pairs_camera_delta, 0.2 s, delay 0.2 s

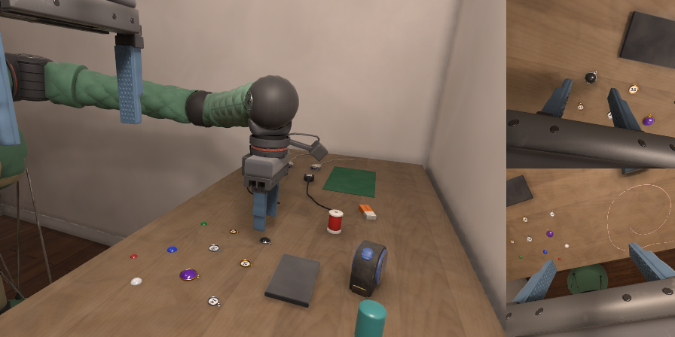R -149 -43 262, -4 96 29, -37 25 -89, 110. L 23 89 572, -4 96 29, -37 26 -89, 55. Camera 301, 4 -96 -29

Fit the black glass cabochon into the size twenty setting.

R: position x=+0 y=+0 z=+0 rotation rx=-0.1 ry=+0.0 rz=+0.0 | L: position x=-14 y=-55 z=-10 rotation rx=+0.0 ry=+0.0 rz=+0.1
